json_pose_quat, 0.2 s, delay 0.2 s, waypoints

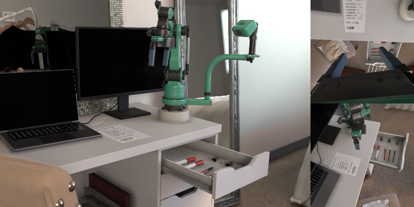R 306 -59 1024, 1 -10 -100, -83 55 -6, 76. Camera 1601 11 1148, -98 -6 -21, -7 100 2
{"arm": {"position": [0.306, -0.059, 1.024], "rotation": [0.017, 0.473, -0.880, 0.046], "gripper": 0.076}}

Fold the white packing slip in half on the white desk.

{"arm": {"position": [0.318, -0.088, 0.944], "rotation": [0.032, 0.645, -0.756, 0.107]}}
